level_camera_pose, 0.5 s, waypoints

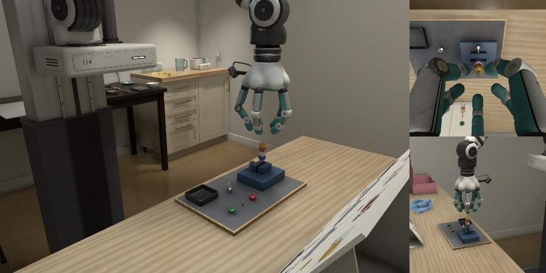R 136 212 687, 0 100 0, 99 0 -17, 44, tips 0 -30 147, 29 -10 146, 18 24 146, -18 24 147, -28 -9 146. Camera 368, -1 33 94, 100 2 0
R534553422500600500599500483044t500500500i500500500m500500500r500500500l500500500

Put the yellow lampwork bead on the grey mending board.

R534556422500600500599500483043t500500499r501499500
